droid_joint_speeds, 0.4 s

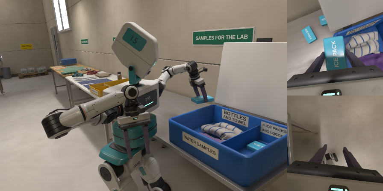R joints 138 76 -106 137 -71 103 93, 309 -313 212, 18 -11 -98, -54 -84 0, 69. L joints 61 109 -35 132 -84 102 80, 285 478 219, 19 28 -94, 81 -59 -1, 85. Torso joints 300. Base. Camera 799 -906 687, -58 77 -28, 81 58 -7

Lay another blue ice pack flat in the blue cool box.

[-0.01, 0.02, -0.01, 0.02, -0.02, -0.01, 0.00, 0.46, -0.11, -1.03, 0.33, -0.21, -0.38, 0.48, -0.30, 0.40, 0.008, 0.000, 0.000, 0.000]
